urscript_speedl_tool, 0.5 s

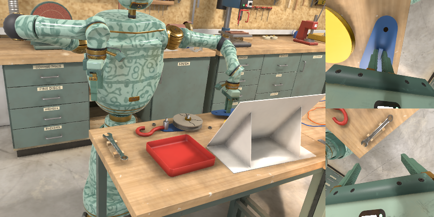R -200 378 985, 1 100 0, 3 0 -100, 110. L 384 586 1402, 0 100 0, -22 0 98, 12. Base. Camera 622, 3 40 92, 100 -8 0

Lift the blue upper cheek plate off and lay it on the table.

speedl(in_tool([0.000, 0.000, 0.000, 0.00, 0.00, 0.00]), a=5) # right
rq_move(0) # right
speedl(in_tool([-0.001, 0.001, 0.028, 0.00, 0.00, 0.00]), a=5) # left
rq_move(255) # left
set_base([0.000, 0.000, 0.000])
